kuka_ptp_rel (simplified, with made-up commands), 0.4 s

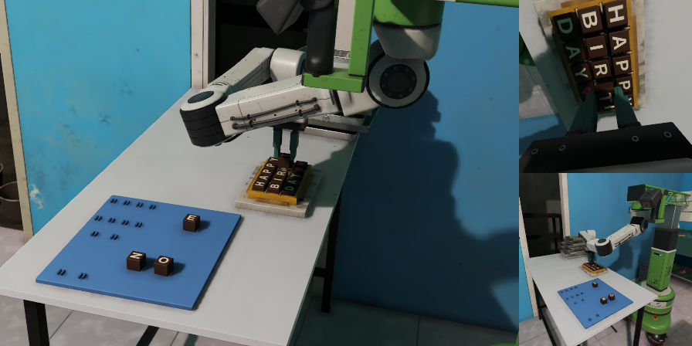R joints -10 70 92 114 -71 -97 -12, 579 -288 89, 0 0 -100, 100 -1 0, 29. Torso joints 387. Base. Camera 289 1256 811, 20 -87 -45, -97 -24 4

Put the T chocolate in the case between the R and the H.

PTP_REL {A1 -0.24, A2 -0.54, A3 0.66, A4 -0.18, A5 0.76, A6 0.42, A7 0.26}
GRIP(27.2)
